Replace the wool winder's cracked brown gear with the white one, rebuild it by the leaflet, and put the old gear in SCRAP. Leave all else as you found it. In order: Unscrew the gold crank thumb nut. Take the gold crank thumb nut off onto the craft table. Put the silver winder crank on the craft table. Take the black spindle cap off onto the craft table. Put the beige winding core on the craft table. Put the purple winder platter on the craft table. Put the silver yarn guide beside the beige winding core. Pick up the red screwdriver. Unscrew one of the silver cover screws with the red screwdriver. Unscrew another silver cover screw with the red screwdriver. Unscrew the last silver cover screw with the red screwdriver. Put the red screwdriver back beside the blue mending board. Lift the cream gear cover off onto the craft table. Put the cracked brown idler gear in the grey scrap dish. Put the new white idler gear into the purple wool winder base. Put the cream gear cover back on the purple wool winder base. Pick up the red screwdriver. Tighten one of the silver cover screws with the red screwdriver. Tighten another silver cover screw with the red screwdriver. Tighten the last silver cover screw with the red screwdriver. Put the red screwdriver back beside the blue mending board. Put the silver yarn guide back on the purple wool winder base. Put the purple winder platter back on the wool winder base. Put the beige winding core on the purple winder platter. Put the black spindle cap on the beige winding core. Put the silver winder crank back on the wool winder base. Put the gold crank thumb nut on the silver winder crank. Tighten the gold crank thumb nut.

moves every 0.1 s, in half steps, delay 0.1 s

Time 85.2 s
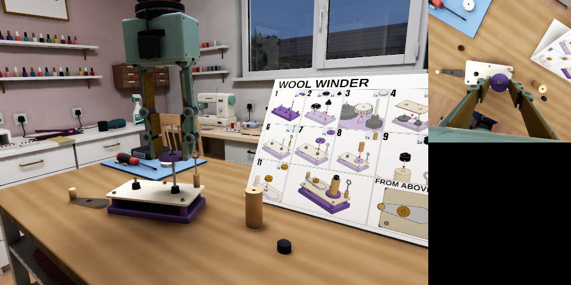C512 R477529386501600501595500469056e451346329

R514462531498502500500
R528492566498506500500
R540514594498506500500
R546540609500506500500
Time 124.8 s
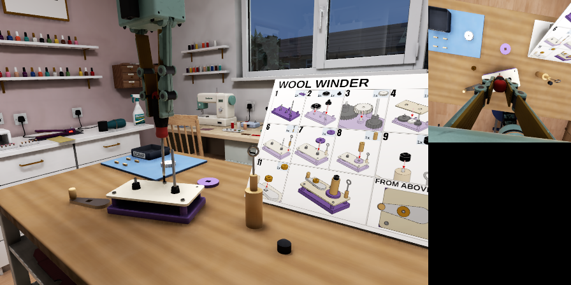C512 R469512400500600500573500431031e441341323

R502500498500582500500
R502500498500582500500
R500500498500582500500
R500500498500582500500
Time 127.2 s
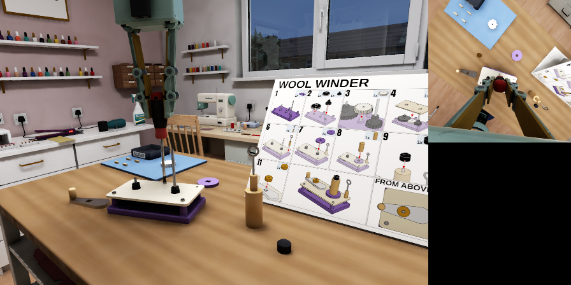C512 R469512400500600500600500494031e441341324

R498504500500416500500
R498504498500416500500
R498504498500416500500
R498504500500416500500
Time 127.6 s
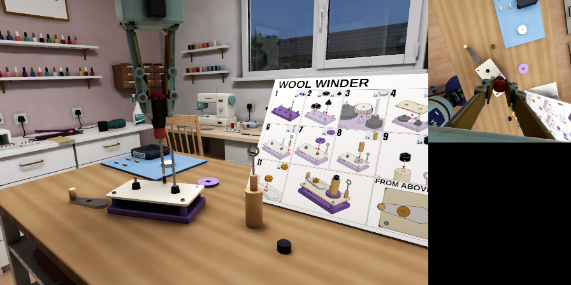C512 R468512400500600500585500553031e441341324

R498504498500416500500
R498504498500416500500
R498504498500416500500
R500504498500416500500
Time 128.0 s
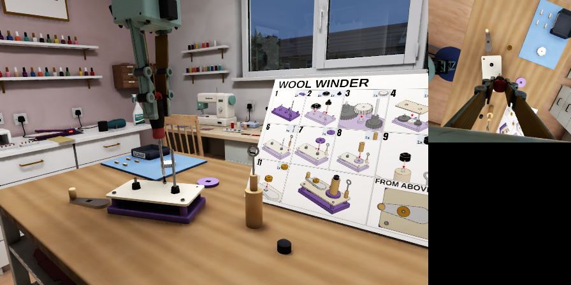C512 R468512399500600500539500592031e441341324

R500504498500416500500
R500504496500416500500
R500504498500416500500
R502504498500416500500
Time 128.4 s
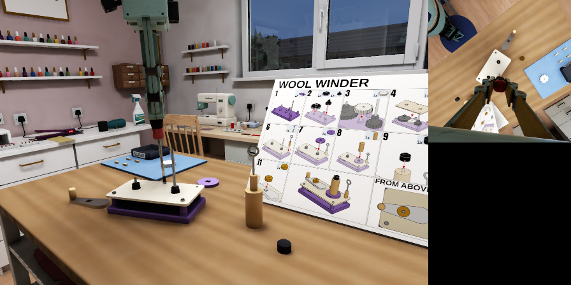C512 R468512399500600500480500598031e441341323

R502504498500416500500
R502504498500416500500
R502504498500416500500
R502504498500430500500
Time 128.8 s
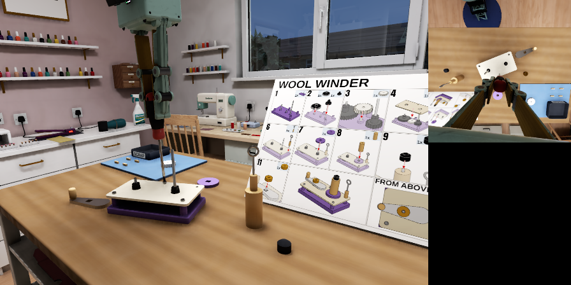C512 R468512398500600500427500568031e441341323

R500504498500462500500
hold
R500504500
hold
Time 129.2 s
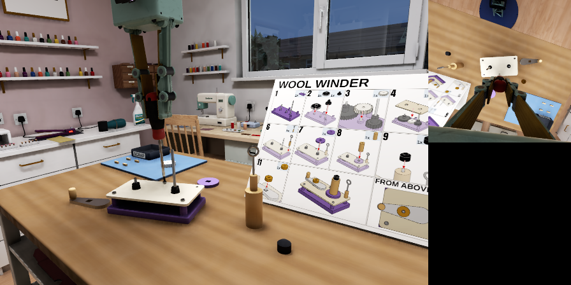C512 R468512398501600500413500549031e441341323

R502502500
R500498500
R500496500500516500500
R498496500500548500500
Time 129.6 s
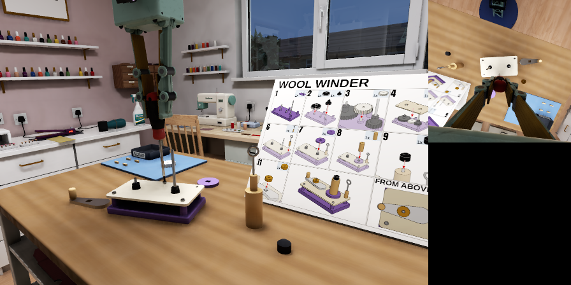C512 R468512398500600500413500550031e441341323

R498498502500572500500
R498498502500582500500
R498500502500582500500
R500500502500582500500
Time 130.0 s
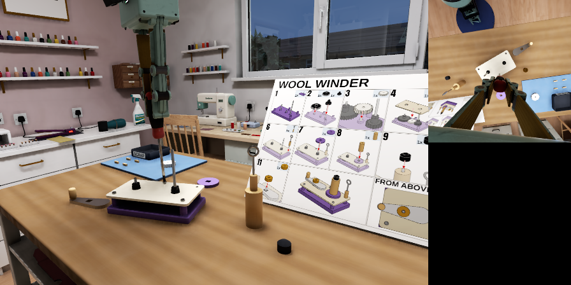C512 R468511399500600500451500587031e441341323

R500500502500582500500
R500498502500582500500
R500498502500582500500
R500500504500582500500
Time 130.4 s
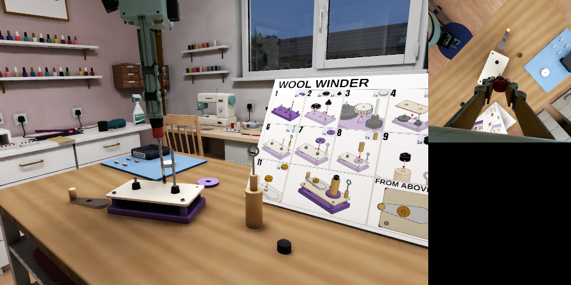C512 R468511399500600500509500600031e441341323

R500500504500582500500
R500500502500582500500
R502500502500582500500
R502500502500582500500
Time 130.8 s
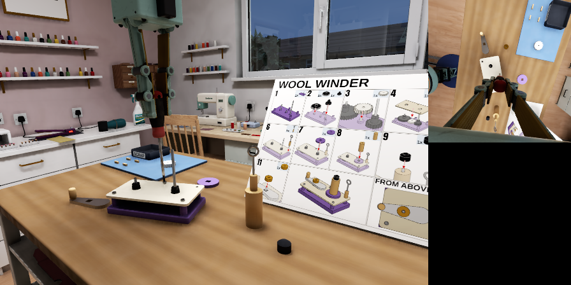C512 R468511399500600500565500576031e441341323

R502500502500582500500
R502500500500582500500
R504500502500582500500
R504500502500582500500
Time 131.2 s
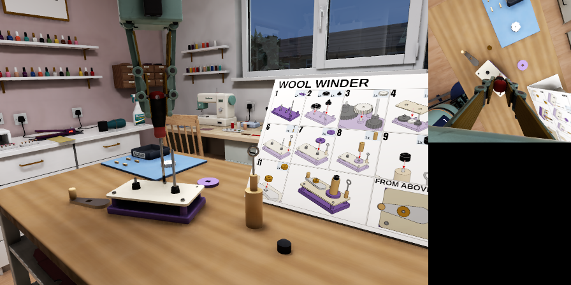C512 R469512400500600500597500525031e441341324

R502498500500582500500
R502500498500582500500
R502500498500582500500
R502500500500582500500
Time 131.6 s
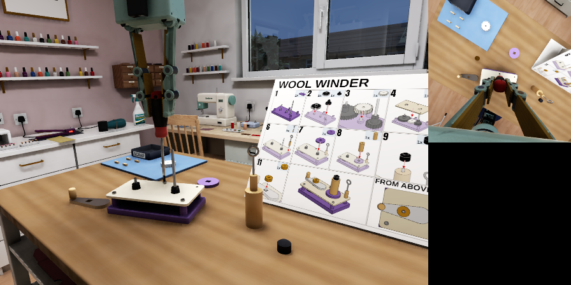C512 R469512400500600500594500465031e441341324

R502498498500582500500
R502500498500582500500
R502500498500582500500
R500500498500582500500
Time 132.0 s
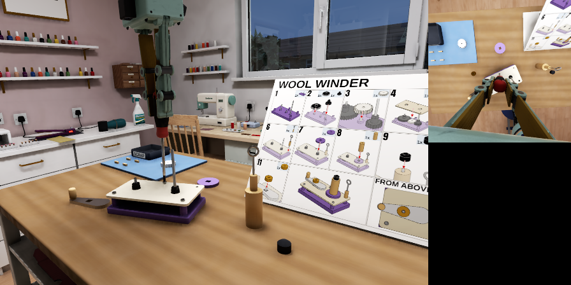C512 R470512399500600500557500418031e442341323

R500498498500582500500
R500498498500582500500
R500500498500582500500
R500500496500582500500
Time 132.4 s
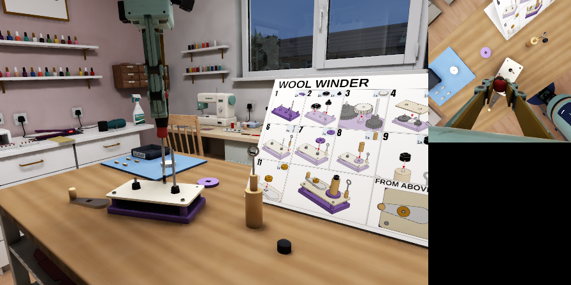C512 R470511399500600500499500400031e442341323

R500500496500582500500
R500502498500560500500
R500506500500528500500
R500506500500486500500
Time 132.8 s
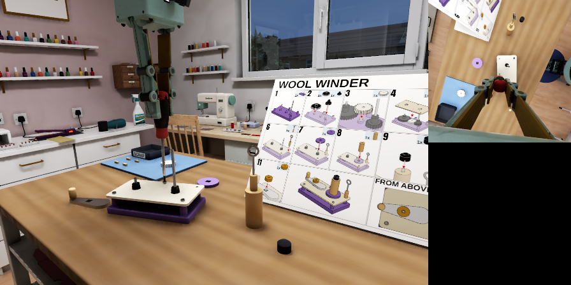C512 R470512398500600500452500412031e442341323

R500504502500446500500
R500504502500422500500
R500504502500416500500
R500504502500416500500
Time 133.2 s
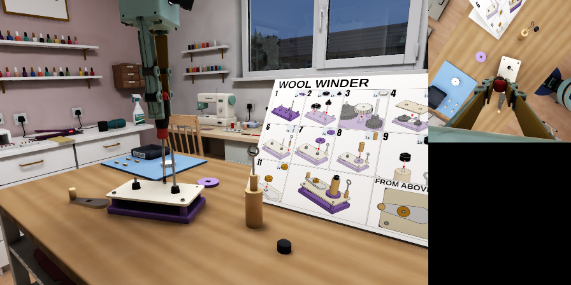C512 R470512399500600500489500401031e442341323

R500504502500416500500
R498504502498416500500
R498504502500416500500
R498504502500416500500
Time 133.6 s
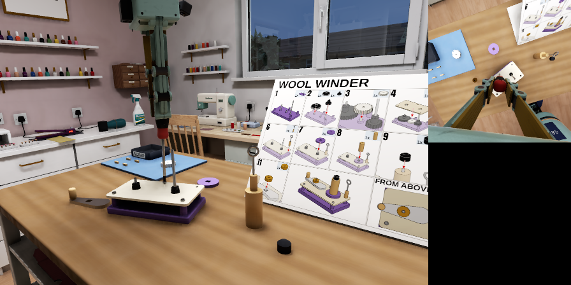C512 R470512399500600500548500412031e442341324

R498504502500416500500
R498504502498416500500
R496504500500416500500
R498504500500416500500
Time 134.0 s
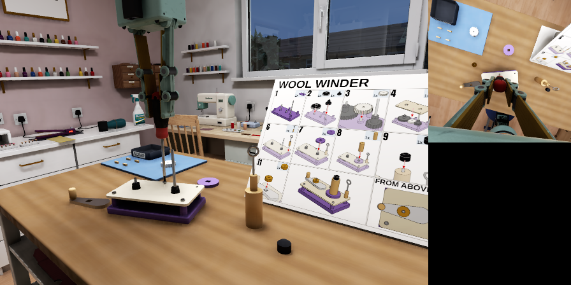C512 R469512400500600500590500456031e442341324

R498504500500416500500
R498504500498416500500
R496504500498414500500
R496504498500414500500
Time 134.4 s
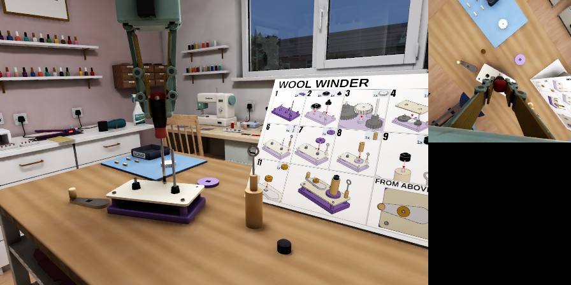C512 R469512400500600500599500515031e441341324

R498504498500416500500
R498504498500416500500
R498504498498416500500
R498504498500416500500
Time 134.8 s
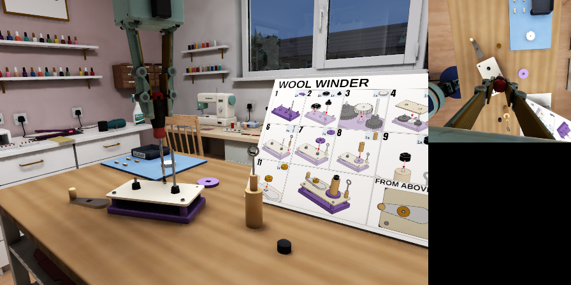C512 R468512400500600500572500569031e441341324

R500504498500416500500
R500504498500416500500
R500504498500416500500
R500504496500416500500
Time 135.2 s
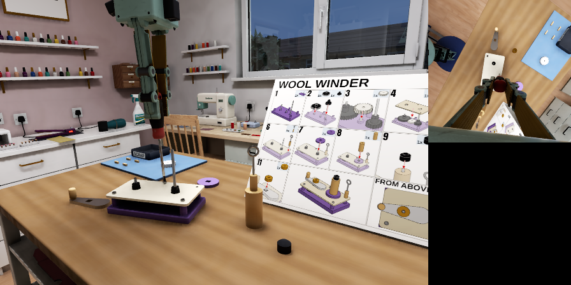C512 R468512399500600500520500598031e441341324

R500504496500416500500
R500504498500414500500
R500504498500414500500
R502504498500416500500
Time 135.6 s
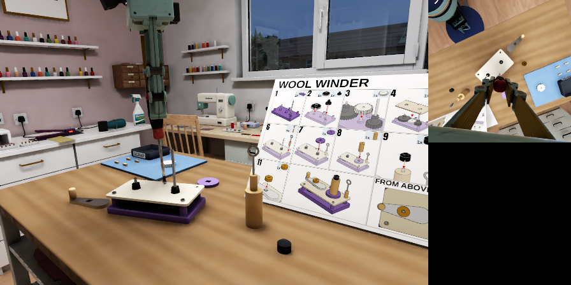C512 R468512399500600500459500591031e441341323

R502504498500416500500
R502504498500418500500
R500504498500444500500
R500504500500476500500
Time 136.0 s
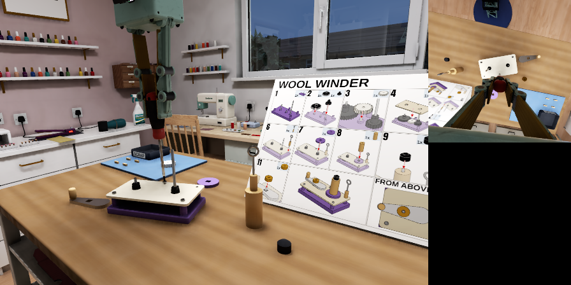C512 R468512398500600500416500554031e441341323

R500504500500494500500
hold
hold
R500500500
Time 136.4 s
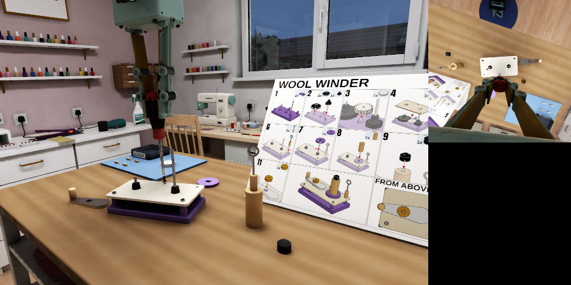C512 R468512398500600500413500550031e441341323

R500496500500502500500
R500496500500526500500
R498496500502560500500
R498498502500578500500
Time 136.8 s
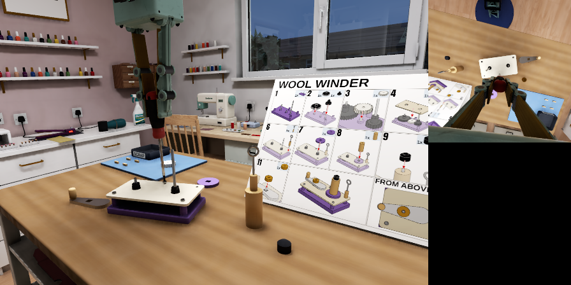C512 R468511398500600500421500561031e441341323

R498500502500582500500
R498500502500582500500
R498500502500582500500
R500498502500580500500
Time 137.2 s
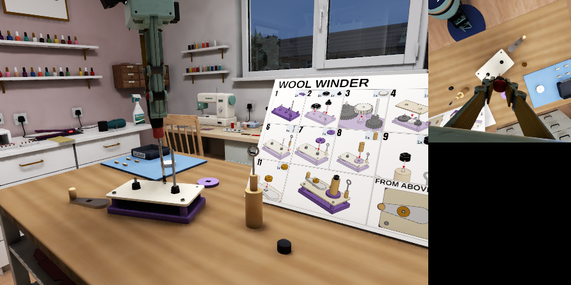C512 R468511399500600500470500595031e441340323

R500500504500582500500
R500500502500582500500
R500500502500582500500
R502500502500582500500
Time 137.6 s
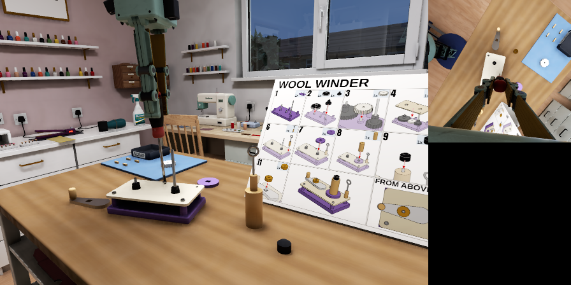C512 R468511399500600500530500595031e441341323

R502500502500582500500
R502500502500582500500
R502500502500582500500
R502500502500582500500
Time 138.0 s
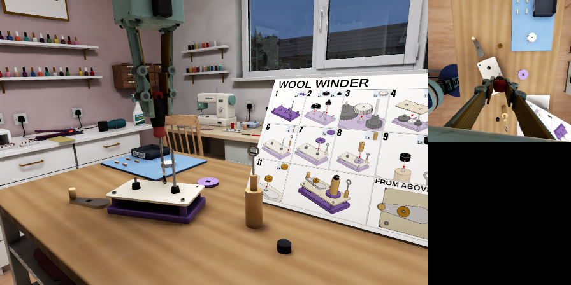C512 R468511400500600500579500561031e441341323

R502500502500582500500
R502500500500582500500
R502500500500582500500
R502500500500582500500
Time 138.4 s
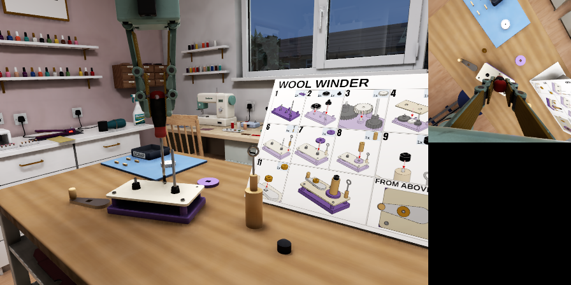C512 R469511400500600500600500505031e441341324

R502498500500582500500
R504498500500582500500
R504500498500582500500
R502500498500582500500
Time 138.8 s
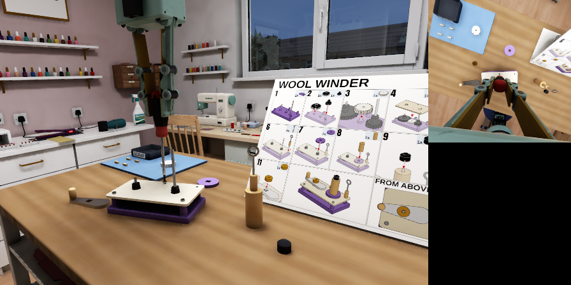C512 R469511400500600500584500446031e441341323

R500500498500582500500
R500498498500582500500
R502500498500582500500
R502500498500582500500
